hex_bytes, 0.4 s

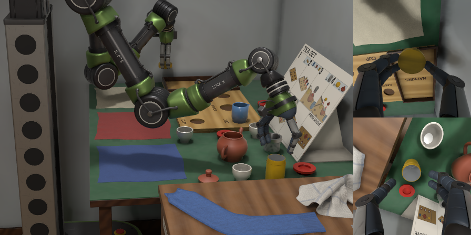R 294 653 1495, 0 100 1, -69 0 73, 67, tips 0 -43 145, 12 42 147, -12 42 147. L -30 650 2291, 0 100 -1, 8 1 100, 47, tips 0 32 145, 12 -33 146, -12 -31 146. Base. Camera 763, 1 36 93, 100 -2 0

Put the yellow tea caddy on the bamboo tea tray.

7F7803805800800800766800800800800800800800800800800800800800800800BE3800800800800800800800800800800800800
